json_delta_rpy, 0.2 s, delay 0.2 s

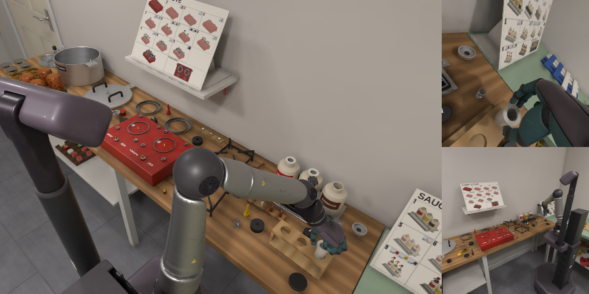R 471 -212 123, 0 0 -100, 35 -94 0, 41, tips 15 18 124, 24 74 126, 6 75 125, -10 40 66, -22 39 59. Base. Camera -149 -268 942, 60 47 -65, 65 -76 5

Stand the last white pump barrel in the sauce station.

{"arm": {"grip": 0.23, "thumb": {"thumb_x": 0.0, "thumb_y": -4.1, "thumb_z": 0.0}, "index": {"index_x": 0.1, "index_y": 2.3, "index_z": 0.1}, "middle": {"middle_x": 0.0, "middle_y": -3.3, "middle_z": 0.0}}}
